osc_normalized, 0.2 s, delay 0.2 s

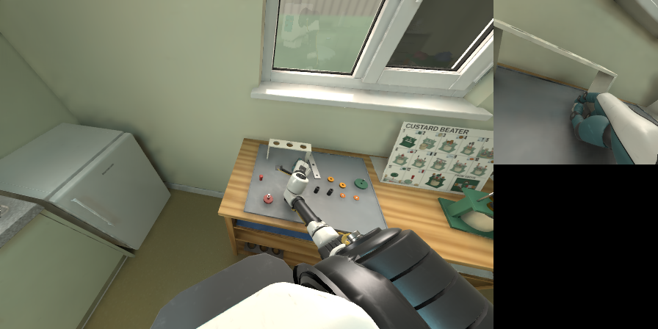R 477 -525 844, 42 -22 -88, 41 -82 40, 0, tips 33 78 94, 29 110 121, 6 40 64, -10 38 58, -22 37 54. Base. Head -25 48. Camera 63 -39 1542, 61 -28 -74, -42 -91 0

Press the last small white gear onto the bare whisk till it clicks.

[-0.032, 0.024, 0.001, 0.000, 0.000, 0.000, 1.00, 0.000, 0.000, 0.000, 0.000, 0.000, 0.000, 0.000, 0.000, 0.000, 0.000, 0.000, 0.000, 0.000, 0.000, 0.000, 0.000, 0.000, 0.000, 0.000, 0.000]
